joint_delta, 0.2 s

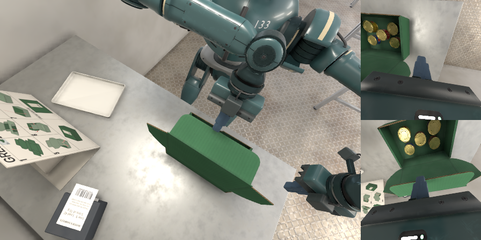R joints 120 1 -96 90 -81 86 -88, 430 78 269, 36 -3 -93, 7 100 -1, 0. L joints 95 63 -83 93 104 -98 18, 460 329 196, -4 -19 -98, 23 95 -19, 0. Torso joints 346. Base. Camera 646 51 670, -41 -15 -90, -47 88 6

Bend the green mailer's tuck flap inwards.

R486496461553435461559500 L500500500500500500500501 B500500500
